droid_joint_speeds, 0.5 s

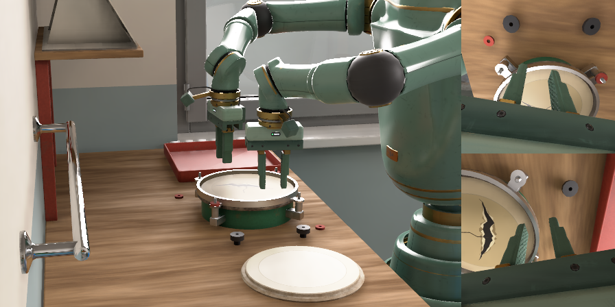R joints 99 27 -103 94 -121 90 34, 517 -115 101, 1 -1 -100, 12 -99 1, 32. L joints 94 30 -98 106 110 -97 9, 463 104 103, 0 0 -100, 99 -14 0, 32. Torso joints 255. Base. Camera 877 1514 583, -22 -94 -28, -97 22 0

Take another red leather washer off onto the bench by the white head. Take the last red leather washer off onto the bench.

[0.09, 0.05, -0.15, 0.78, -0.14, -0.07, -0.38, 0.71, -0.12, -0.38, 0.29, -1.01, 0.06, -0.16, -1.70, 0.71, 0.000, 0.000, 0.000, 0.000]
